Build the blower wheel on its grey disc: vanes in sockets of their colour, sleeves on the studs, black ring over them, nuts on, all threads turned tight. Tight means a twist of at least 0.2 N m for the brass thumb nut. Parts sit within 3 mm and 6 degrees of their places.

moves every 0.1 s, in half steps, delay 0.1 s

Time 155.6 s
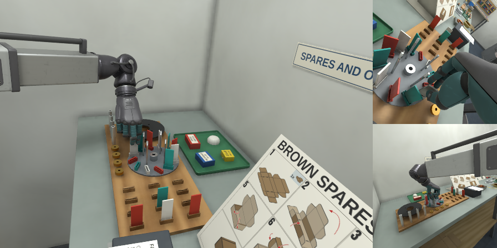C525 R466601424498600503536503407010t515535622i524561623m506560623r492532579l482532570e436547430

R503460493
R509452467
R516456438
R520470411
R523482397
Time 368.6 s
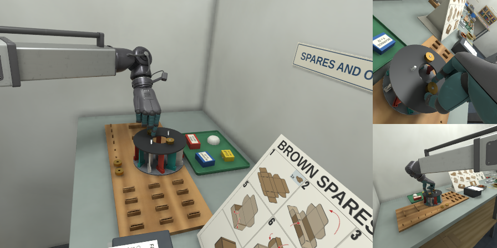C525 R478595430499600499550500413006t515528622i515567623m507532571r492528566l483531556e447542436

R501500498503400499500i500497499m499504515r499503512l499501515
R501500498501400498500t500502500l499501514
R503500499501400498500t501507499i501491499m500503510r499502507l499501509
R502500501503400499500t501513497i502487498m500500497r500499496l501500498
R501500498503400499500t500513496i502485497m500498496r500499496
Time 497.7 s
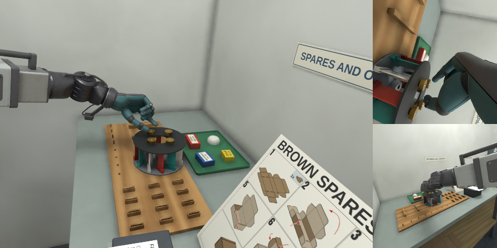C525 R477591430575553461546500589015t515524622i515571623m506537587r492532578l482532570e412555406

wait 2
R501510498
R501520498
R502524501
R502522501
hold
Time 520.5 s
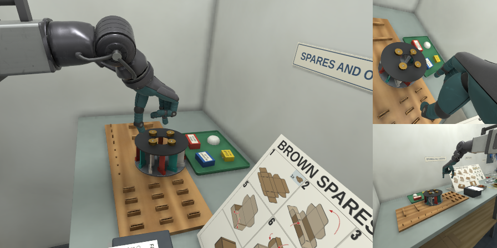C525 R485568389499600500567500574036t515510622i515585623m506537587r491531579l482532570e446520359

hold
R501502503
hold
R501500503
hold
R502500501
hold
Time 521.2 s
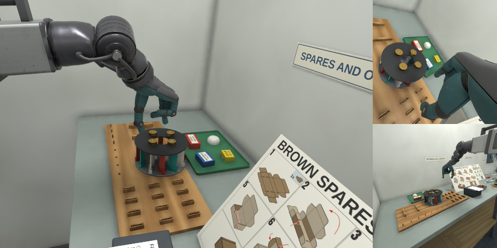C525 R485568389499600500567500574036t515510622i515585623m506537587r491531579l482532570e446520360

hold
hold
hold
hold
hold
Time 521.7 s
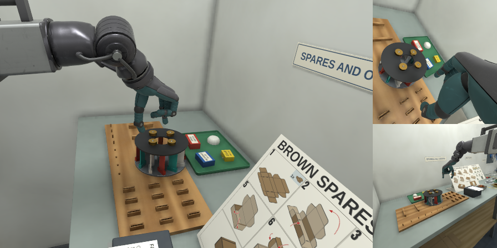C525 R485568389499600500567500574036t515510622i515585623m506537587r491531579l482532570e446520360

done
